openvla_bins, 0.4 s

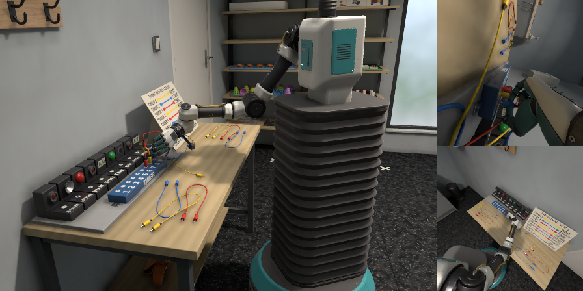R -282 36 1444, -85 51 -12, 25 21 -95, 1, tips 17 34 107, 20 56 108, 6 45 62, -10 43 55, -22 42 50. Base. Camera 1307, -3 -94 -34

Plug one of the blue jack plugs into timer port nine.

128 129 129 128 128 128 0 128 131 127 128 126 127 128 128 128 128 128 128 128 128 128 128 128 128
